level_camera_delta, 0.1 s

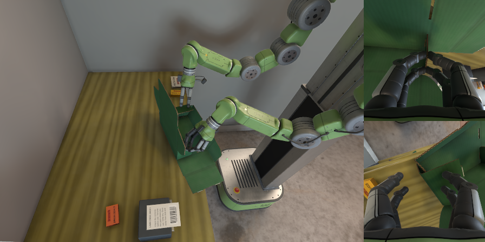R 63 653 703, -4 97 -24, -12 -24 -96, 81, tips 18 -51 149, 18 45 149, -18 46 149, -18 -46 149. L 78 694 437, -56 78 -27, 46 1 -89, 0, tips 19 11 145, 18 -2 147, -18 -1 144, -18 7 144. Base. Camera 1546, 5 76 65, 100 -7 0

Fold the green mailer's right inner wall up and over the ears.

R507512494497509500505t500497498i500510498m500508498r500492498 L504522497501500494500t500484491i500529480m500527483r500469484 B500500500
